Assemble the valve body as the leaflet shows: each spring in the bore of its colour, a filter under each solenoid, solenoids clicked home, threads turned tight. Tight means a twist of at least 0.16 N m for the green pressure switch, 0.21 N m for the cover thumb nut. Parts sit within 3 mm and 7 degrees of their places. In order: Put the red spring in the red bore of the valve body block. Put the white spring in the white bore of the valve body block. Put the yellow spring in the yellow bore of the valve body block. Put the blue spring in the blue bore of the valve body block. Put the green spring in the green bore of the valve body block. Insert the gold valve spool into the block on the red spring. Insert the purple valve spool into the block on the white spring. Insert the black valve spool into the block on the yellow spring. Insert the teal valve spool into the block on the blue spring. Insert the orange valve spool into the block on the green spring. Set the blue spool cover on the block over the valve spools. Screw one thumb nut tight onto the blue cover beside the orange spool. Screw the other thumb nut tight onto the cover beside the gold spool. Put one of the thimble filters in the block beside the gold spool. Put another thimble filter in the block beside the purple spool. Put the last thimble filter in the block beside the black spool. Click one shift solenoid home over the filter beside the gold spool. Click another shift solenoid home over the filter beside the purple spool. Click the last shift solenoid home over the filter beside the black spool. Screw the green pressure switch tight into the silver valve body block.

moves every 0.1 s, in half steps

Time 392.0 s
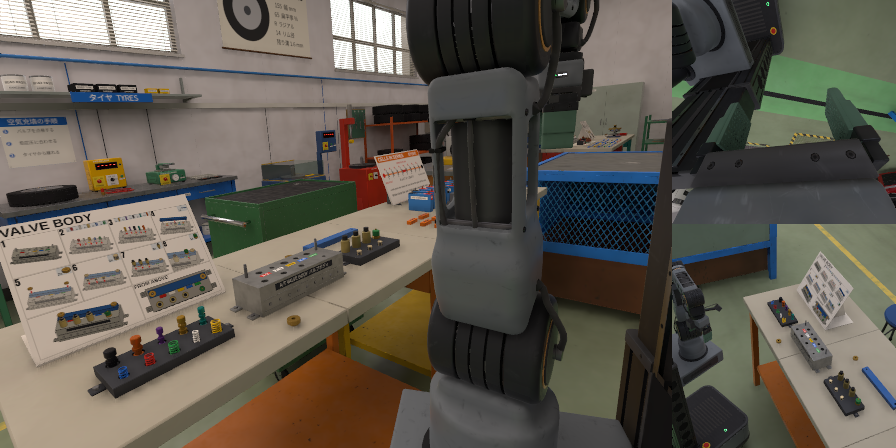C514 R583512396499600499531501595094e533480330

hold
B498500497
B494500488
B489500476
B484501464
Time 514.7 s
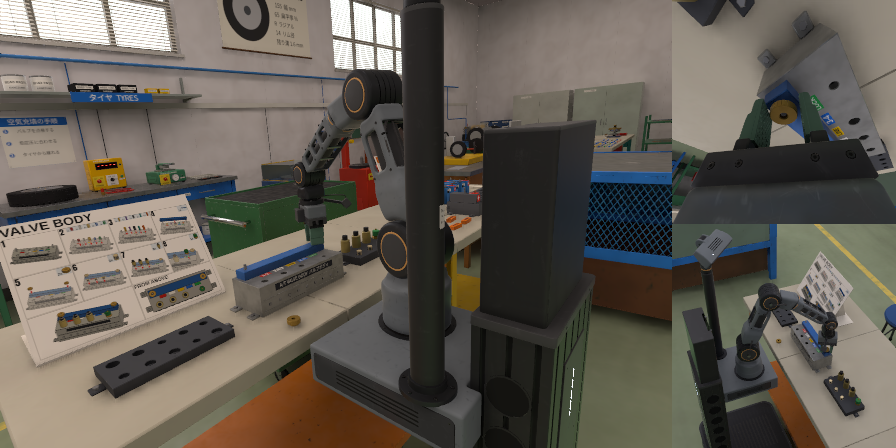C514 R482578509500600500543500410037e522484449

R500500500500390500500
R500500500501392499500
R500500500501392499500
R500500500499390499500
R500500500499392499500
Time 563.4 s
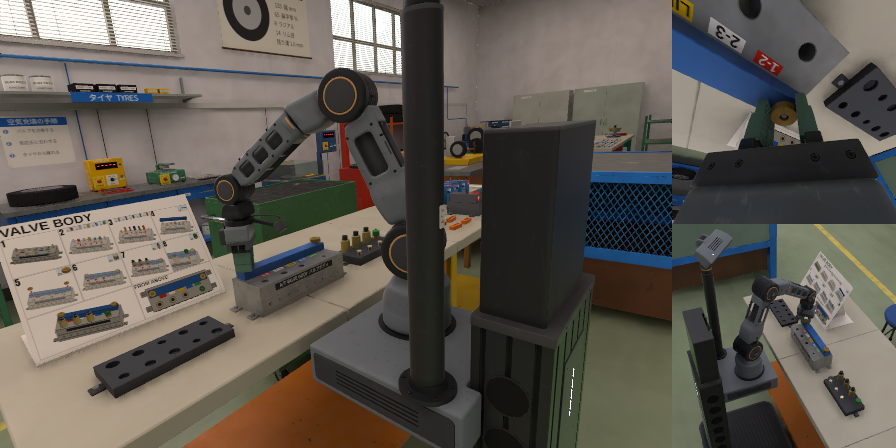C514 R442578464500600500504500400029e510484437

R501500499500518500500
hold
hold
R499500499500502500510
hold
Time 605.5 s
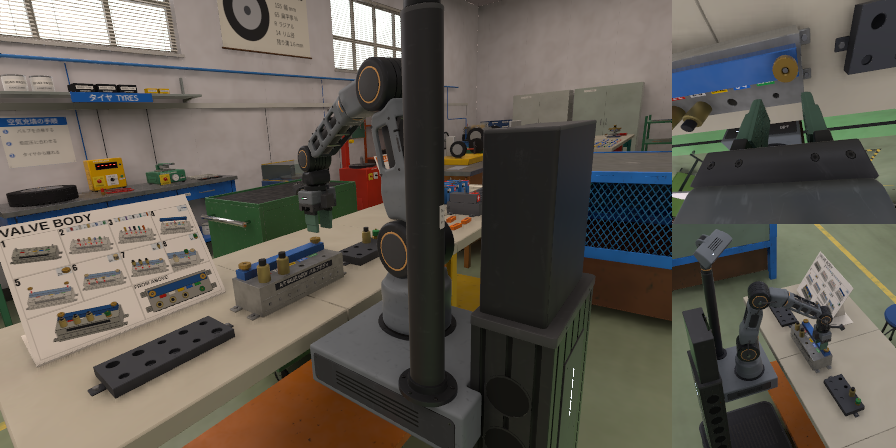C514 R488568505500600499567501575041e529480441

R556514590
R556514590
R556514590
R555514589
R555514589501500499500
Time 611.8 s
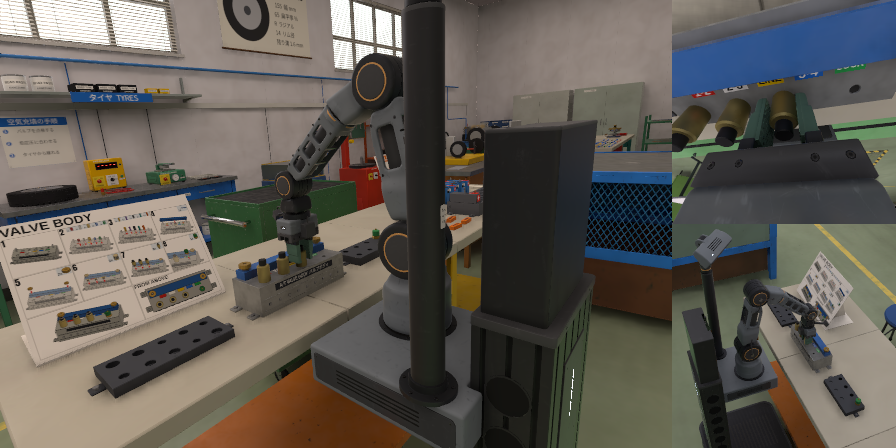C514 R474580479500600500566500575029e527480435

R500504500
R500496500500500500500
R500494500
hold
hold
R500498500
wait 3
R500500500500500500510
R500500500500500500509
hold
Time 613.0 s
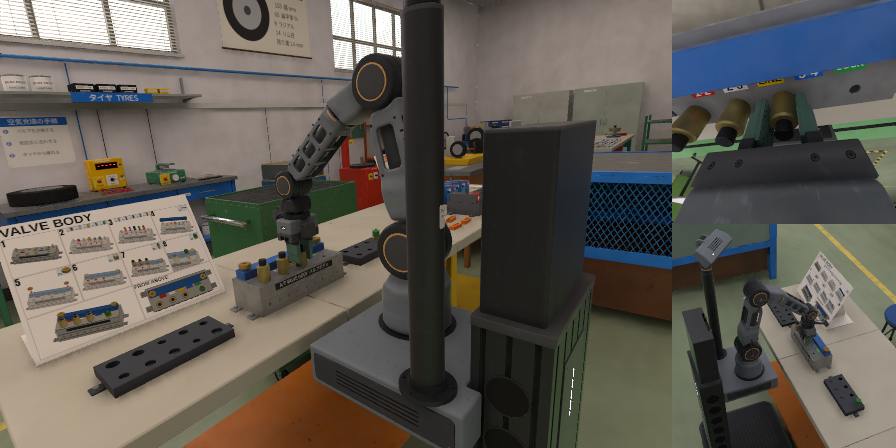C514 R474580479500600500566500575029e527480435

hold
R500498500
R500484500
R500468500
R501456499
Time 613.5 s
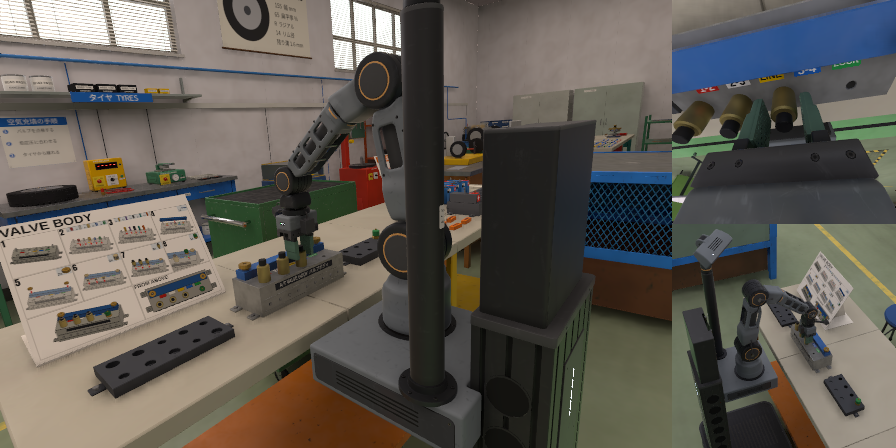C514 R474576479500600500566500575038e529479434

R500452500
R502450504
R508454512
R523470534
R537486560
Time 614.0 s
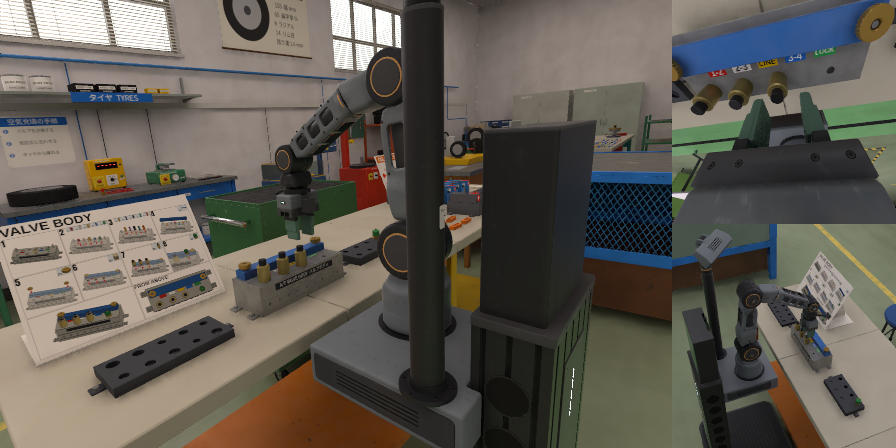C514 R477564482500600500566500575038e533479430

R547500577
R553512585
R555518589
R555518589
R555518589
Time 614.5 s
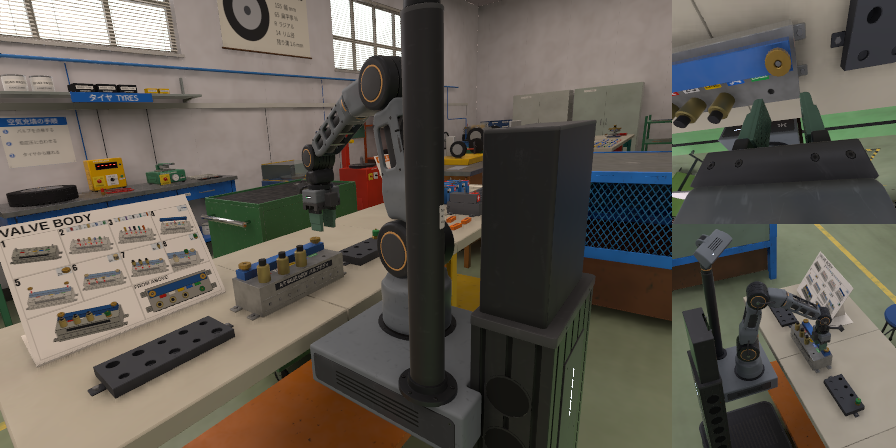C514 R491567505500600499567501575038e530480440

R555518589
R556518590
R556518590
R555518589
R555520589501500499500
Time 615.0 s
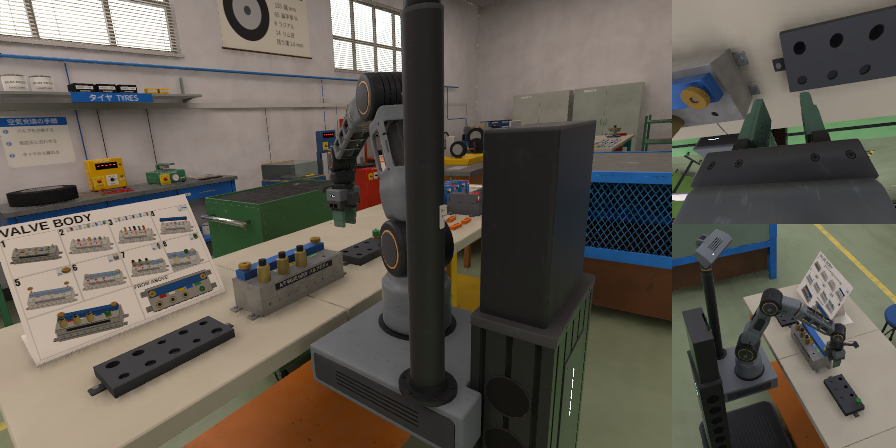C514 R506572529499600499566501575038e528485456

R555520589
R556520590
R555518589
R556518587
R553522588
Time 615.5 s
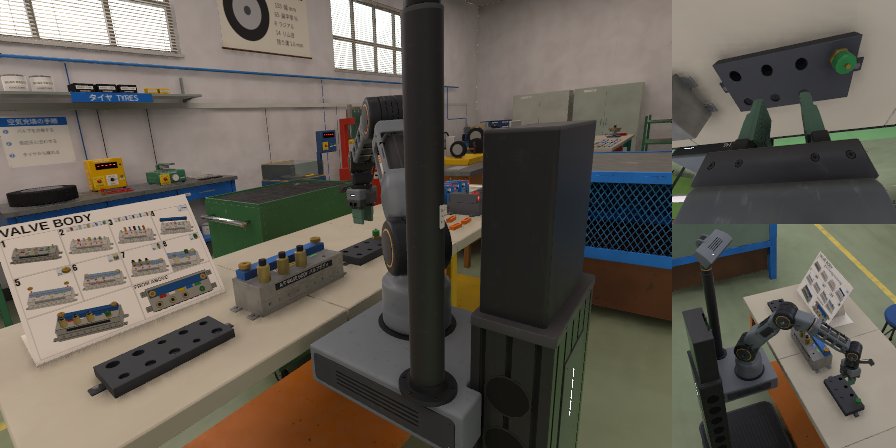C514 R521576553500600499566501575038e531496475

R552528586
R541538569
R530546548
R514548526
R505546510
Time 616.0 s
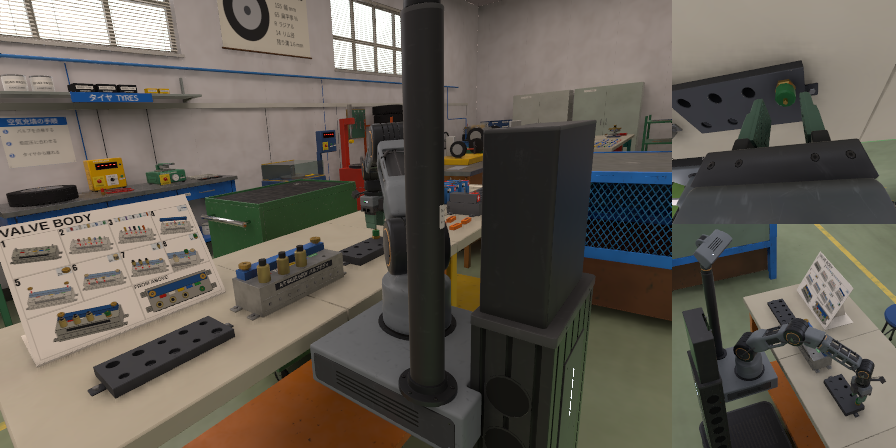C514 R531587569500600499566501575038e535510489

R499540501501500499500
R500532500
R500518500
R500506500
hold
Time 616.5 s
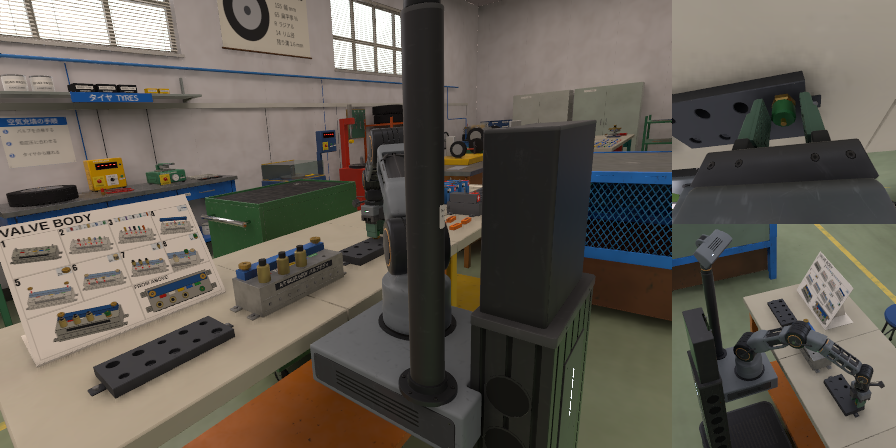C514 R531594570500600500566500575038e535512491

hold
R499498499500500500462
hold
R500500500
hold
hold
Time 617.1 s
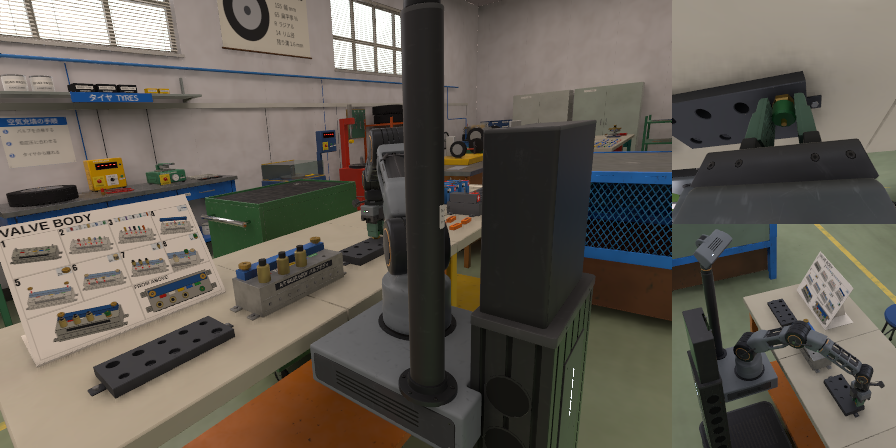C514 R531594570500600500566500575026e535512491

hold
R500498500
R500484500
R499468499
R492456485
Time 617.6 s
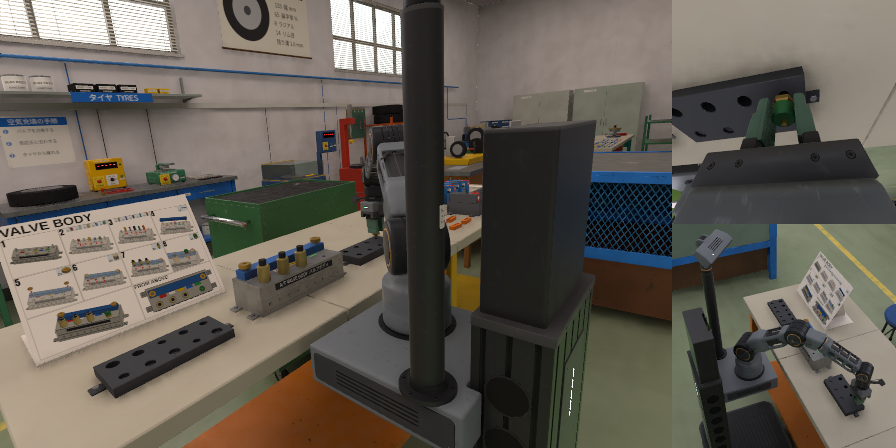C514 R531589569500600500566500575026e535511490

R481454467
R467460444
R457470425
R451478414
R450482412
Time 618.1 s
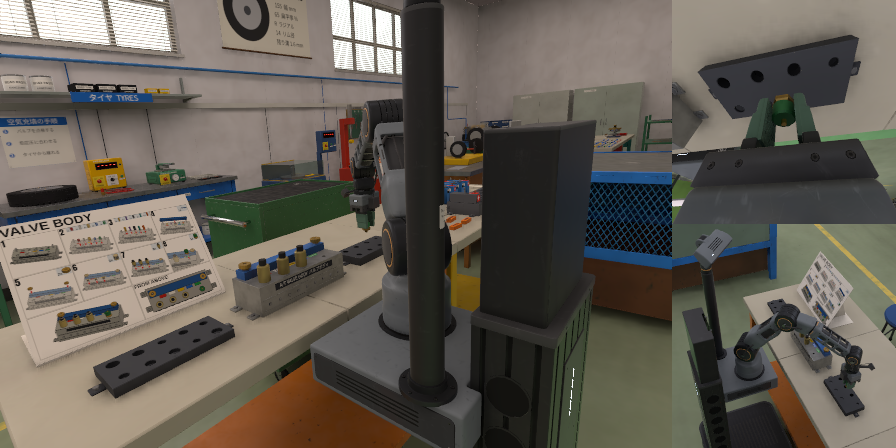C514 R520580551500600501566499575026e531496476

R450484412
R450484412
R448484411
R450486412
R450486412499500501500
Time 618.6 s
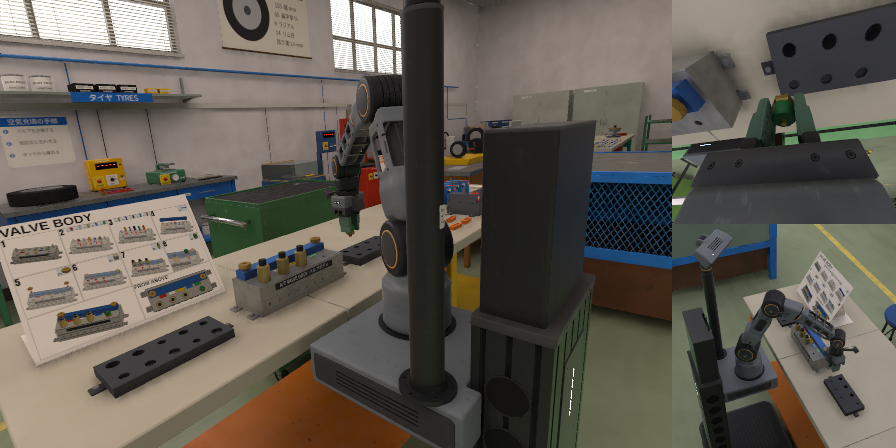C514 R506576526501600501566499575026e529486457

R450484412
R450484412
R448484411
R450488412
R453496418
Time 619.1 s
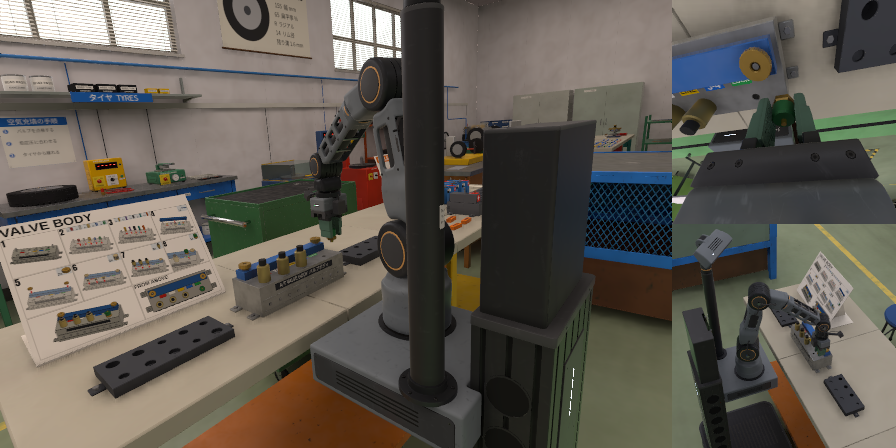C514 R493572502500600501567499575026e530480440

R462510437
R474524458
R486536480
R495538493
R500524500
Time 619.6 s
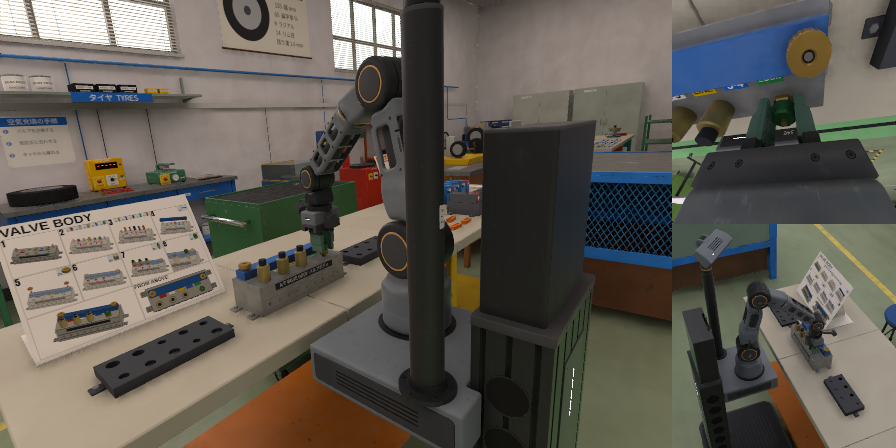C514 R488580495501600501567499575026e529480438

hold
hold
R500502500499544501500
R500502500499586501500
R500502500499602501500
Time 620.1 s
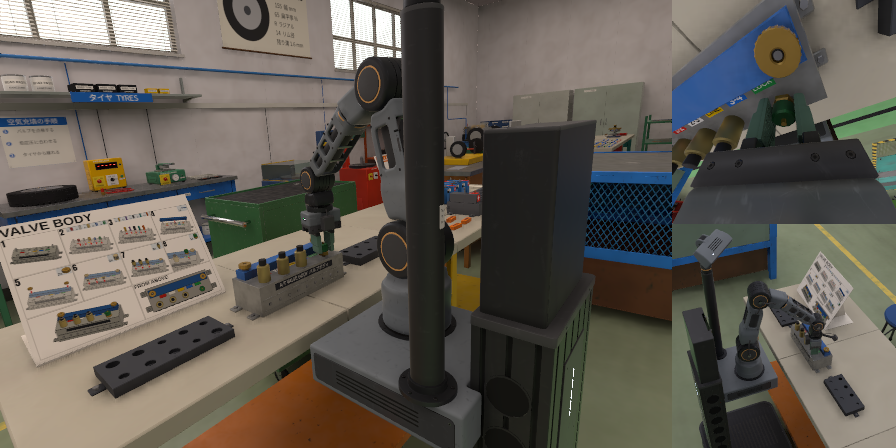C514 R488580495501600500591499542026e528480439

R500502500499604501500
R500502500499604501500
R500502500500604503500
R500502500500604503500
R501502499499604501500
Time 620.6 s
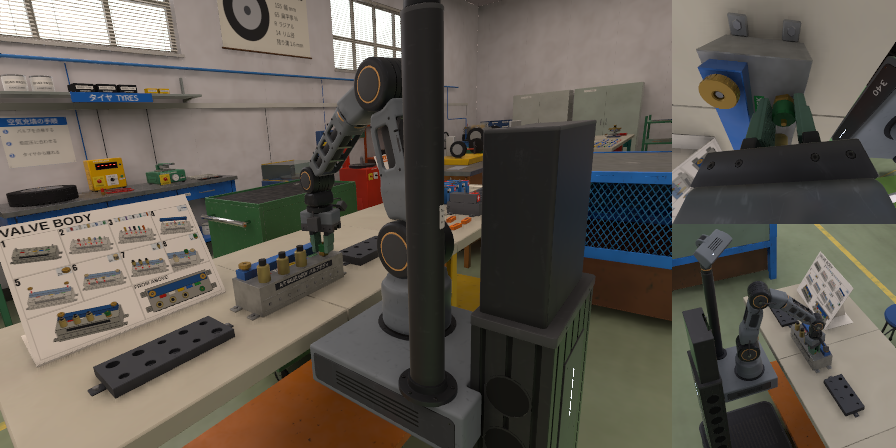C514 R488580495501600500586499448026e528480439

R501502499499604501500
R501502499500604503500
R501502499500604503500
R501502499500606503500
R501502499500604503500
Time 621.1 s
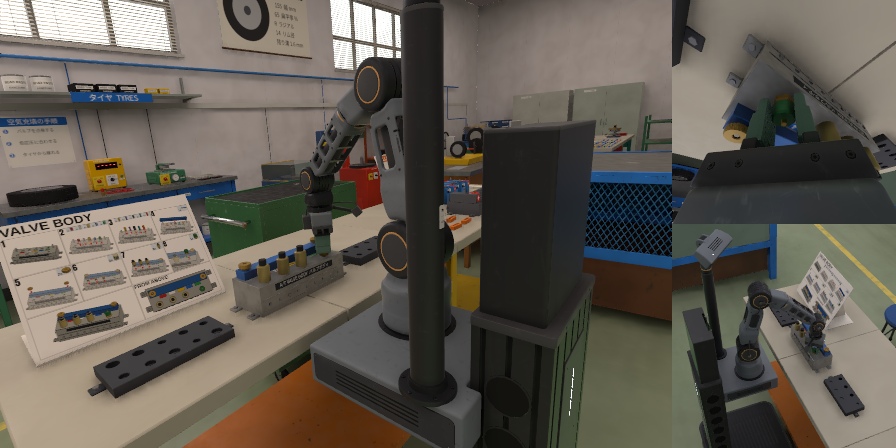C514 R488580495500600500504500400026e528480439

R501502499500604503500
R503502497500604500500
R503502497500598500500
R503502497500560500500
R503502497500522500500
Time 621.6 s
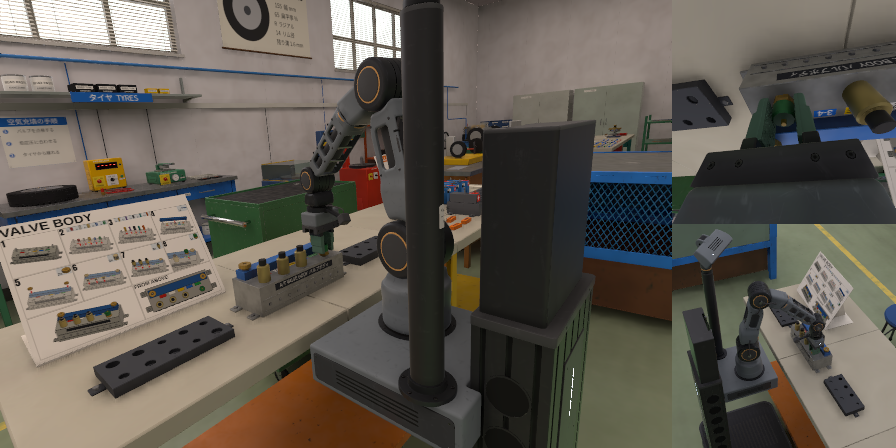C514 R488580495500600500435500424026e528480439

hold
hold
R500500500
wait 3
R500500500500500500510
R500500500500500500508
hold
hold
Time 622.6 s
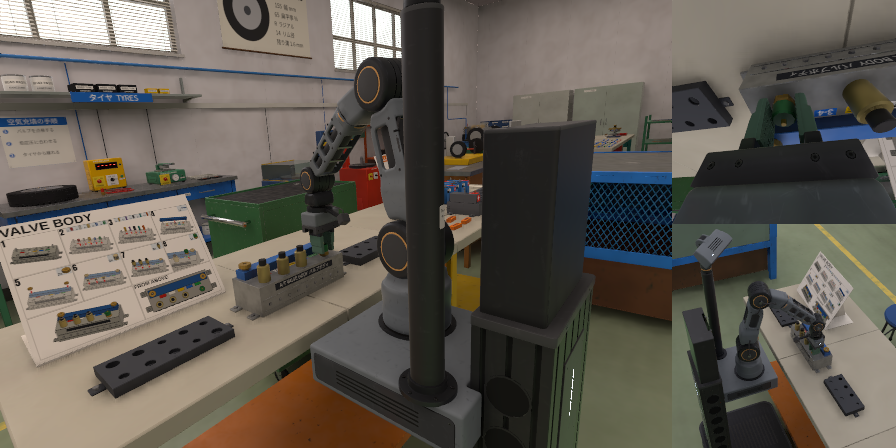C514 R488580495500600500435500424033e528480439

hold
R500500500
R501502499500498500500
R501502499500460500500
R500500500500414500500
R499500501500390500500
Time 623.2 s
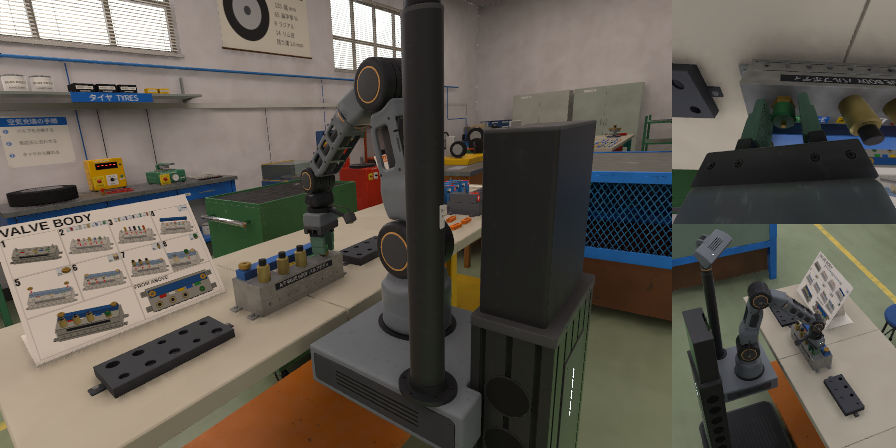C514 R488580495500600500462500408034e528480439

R500500500500384500500
R500500500501384499500
R500500500501384499500
R500500500500382500500
R500500500500384500500
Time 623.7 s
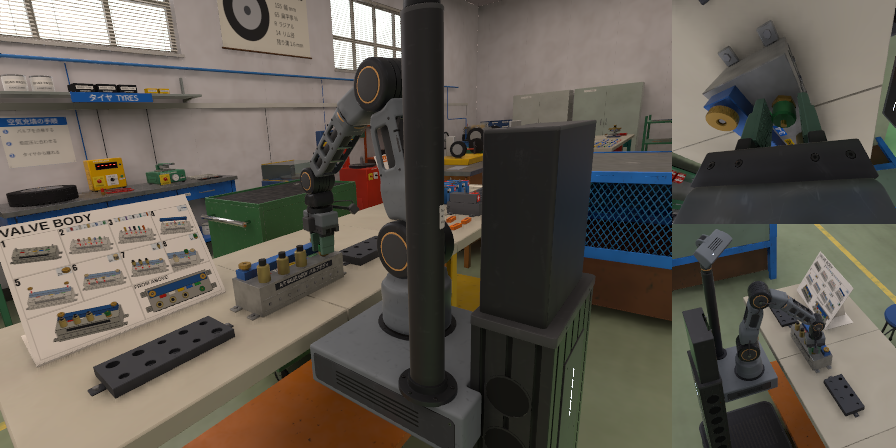C514 R488581495500600500565500424034e528480439

R500500500501384499500
R500500500501384499500
R500500500501382499500
R500500500501384499500
R500500500499384499500
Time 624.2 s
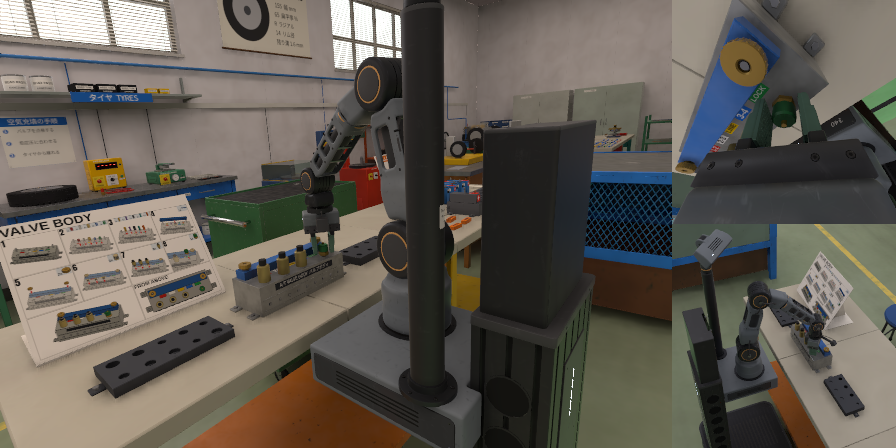C514 R488581495500600501597500525034e528480439

R500500500499384499500
R501500501501384499500
R500500500501384499500
R500500500500384500500
R499500501500384500500
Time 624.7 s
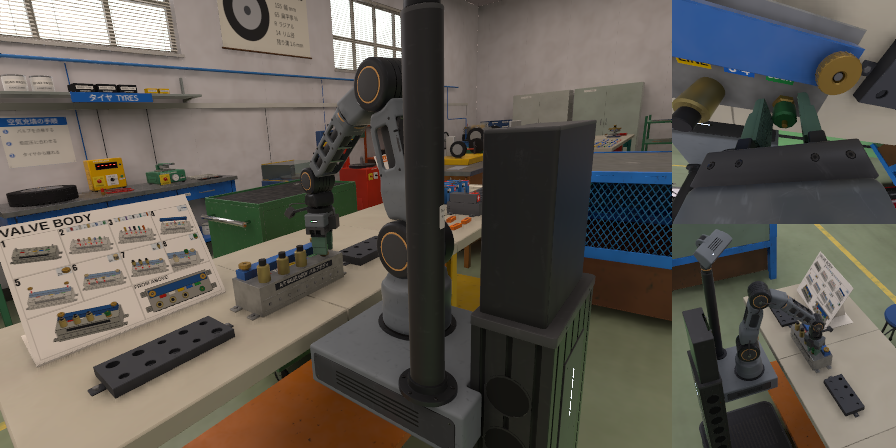C514 R488581495500600500521500598034e528480439

R500500500501384499500
R500500500501386499466
R500500500500422500500
R500500500500470500500
hold
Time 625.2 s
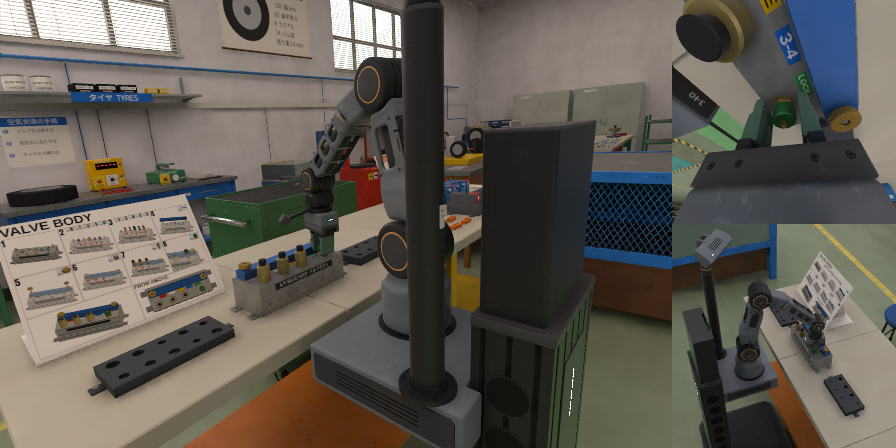C514 R488581495500600500445500584029e528480439

hold
hold
R500500500500504500500
R500500500500540500500
R500500500500586500500
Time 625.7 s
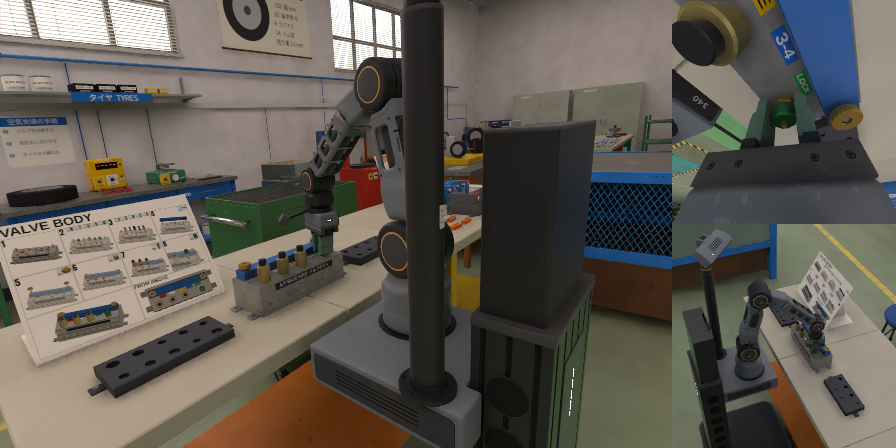C514 R488581495500600500456500590026e528480439

R500500500499610501500
R500500500499616501500
R500500500499616501500
R500500500499616501500
R500500500499616501500
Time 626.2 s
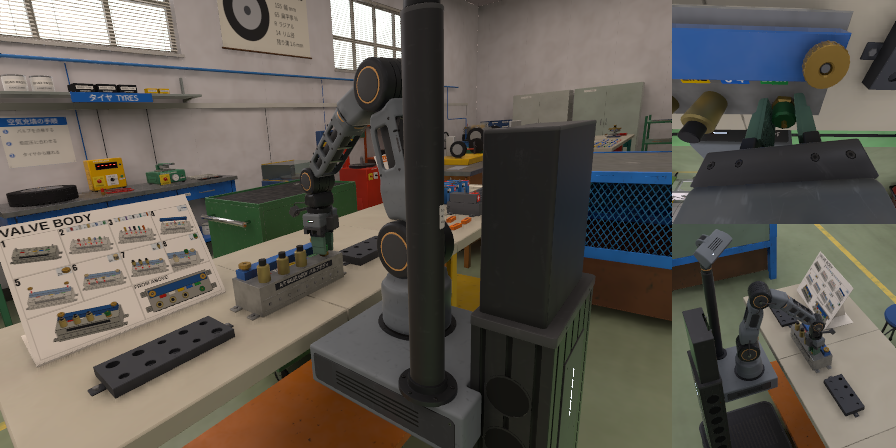C514 R488581495501600500559499581026e528480439

R500500500500618503500
R500500500500616503500
R500500500500616503500
R500500500500616503500
R500500500500616503500
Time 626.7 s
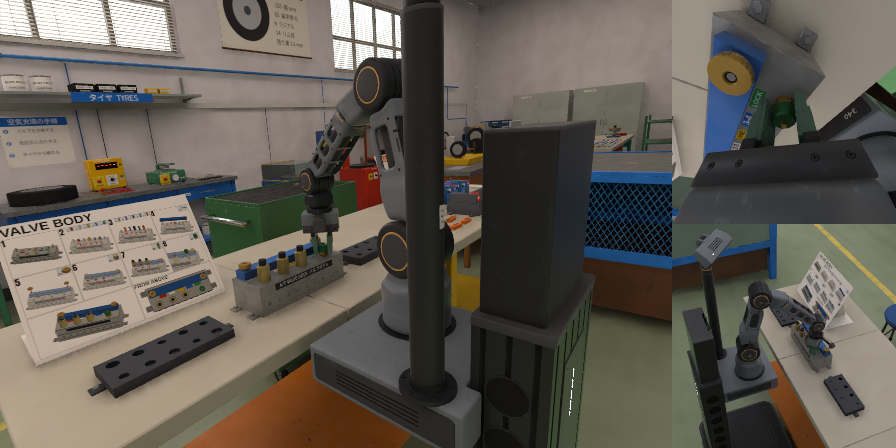C514 R488581495501600500599499483026e528480440

R499500499500616503500
R499500499500618503500
R499500499500618503500
R500500500500616503500
R500500500501616501500
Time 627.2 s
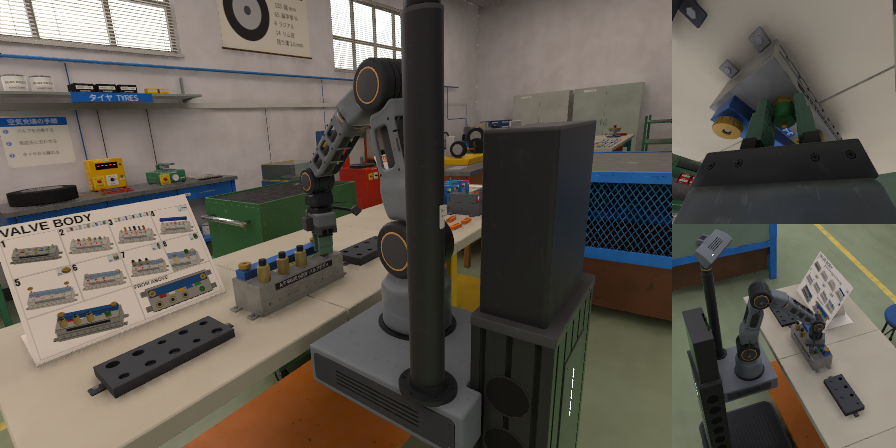C514 R488581495501600499529499404026e528480440

R500500500501616501500
R500500500501618501500
R500500500501614501500
R500500500501576501500
R500500500501530501500
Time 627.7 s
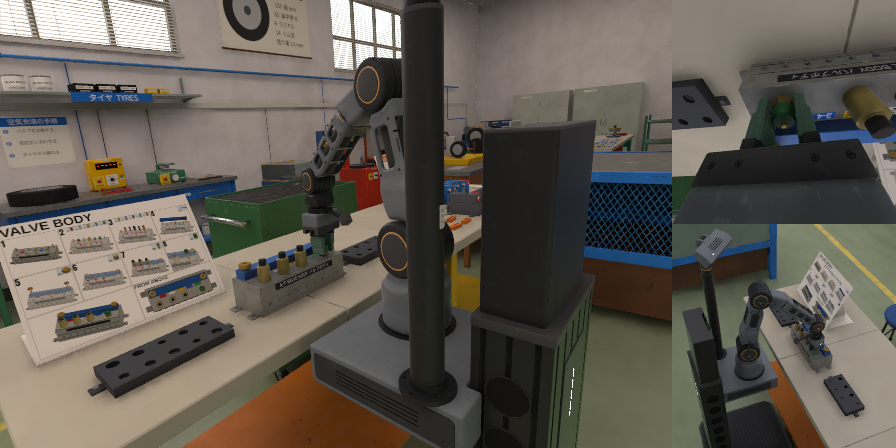C514 R488581495500600500436500423026e528480440

hold
R500498500500500500500
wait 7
R500496500500500500510
R500496500500500500507
hold
hold
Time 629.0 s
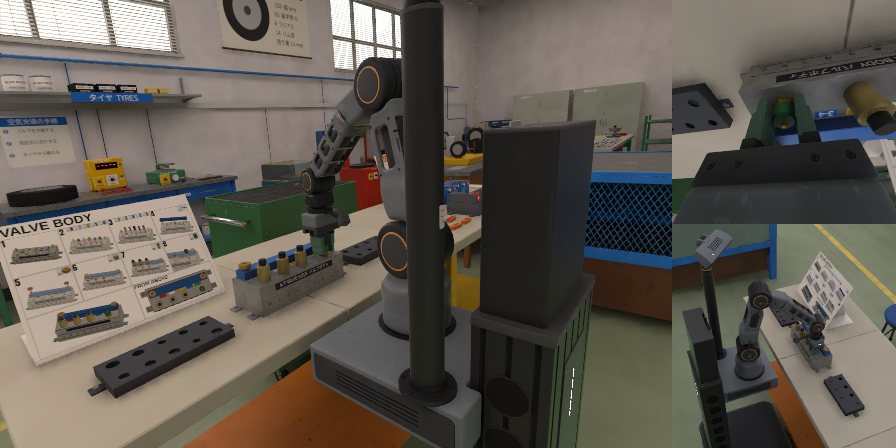C514 R488581495500600500434500425031e528480439

hold
R500500500
R500502500500482500500
R500502500500440500500
R500500500501406499500
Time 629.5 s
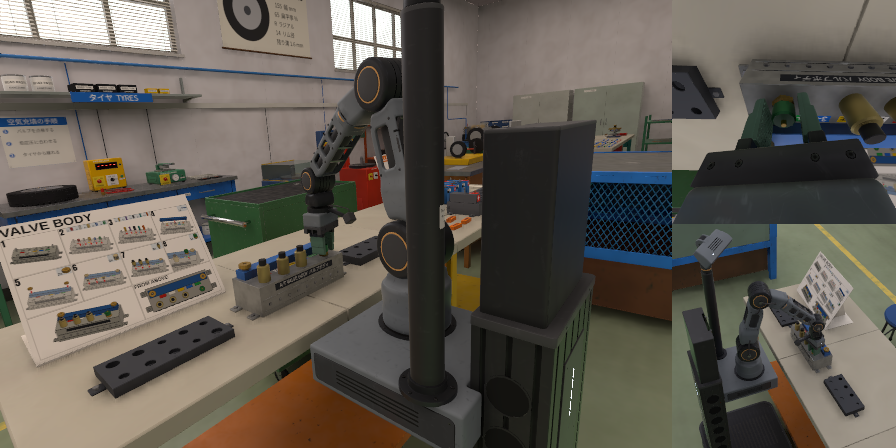C514 R488581495500600500460500409033e528480439

R500500500501392499500
R500500500500390500500
R500500500500392500500
R500500500501392499500
R500500500501390499500
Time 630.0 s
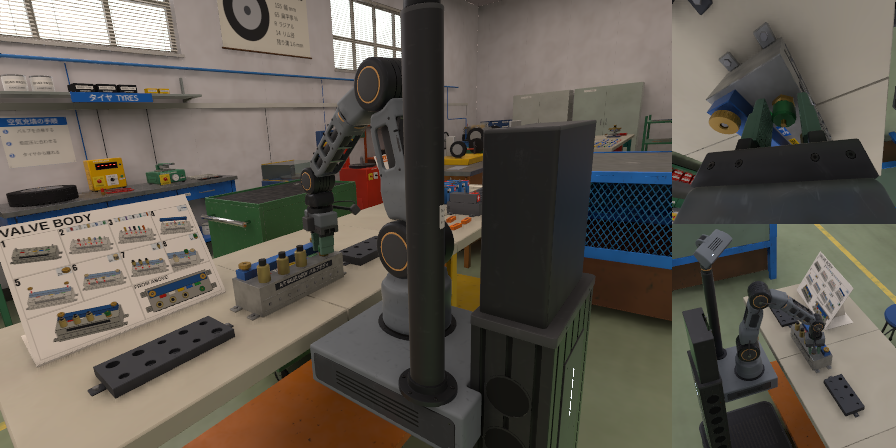C514 R488581495500600500558500419033e528480439

R500500500500390497500
R500500500499392499500
R500500500500392500500
R500500500500390500500
R500500500501390499500
